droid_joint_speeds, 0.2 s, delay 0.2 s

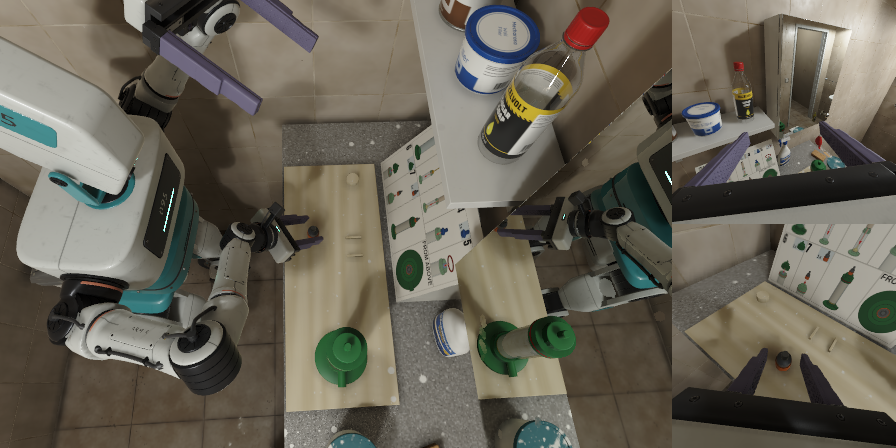R joints 119 13 -123 125 -135 47 101, 440 55 57, 54 41 -73, 60 -80 0, 60. L joints 137 16 -47 76 75 -99 -129, 422 28 669, 85 -42 -32, -38 -90 19, 128. Torso joints 368. Base. Camera 497 -325 1048, 1 38 -93, 100 6 3

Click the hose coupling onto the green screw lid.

[-0.09, -0.02, -0.02, -0.06, -0.08, 0.01, 0.01, 0.53, 0.00, 0.00, 0.00, 0.00, 0.00, 0.00, 0.00, 0.00, 0.000, 0.000, 0.000, 0.00]
